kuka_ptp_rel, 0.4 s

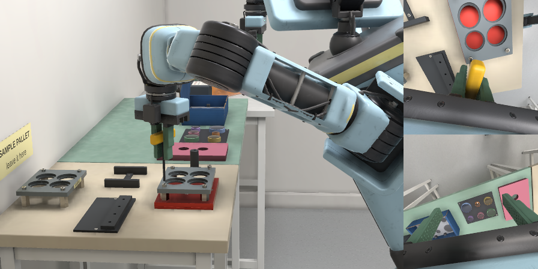R joints 25 120 28 110 126 -99 31, 375 -398 247, 0 0 -100, 0 100 0, 110. L joints 152 34 -115 102 116 -81 129, 496 165 121, 0 0 -100, -94 34 0, 15. Torso joints 384. Base. Camera 127 1398 511, 22 -94 -26, -98 -22 -2

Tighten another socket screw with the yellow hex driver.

L: PTP_REL {A1 0.92, A2 -0.43, A3 -1.33, A4 0.01, A5 0.79, A6 0.91, A7 7.56}
L: GRIP(0.4)
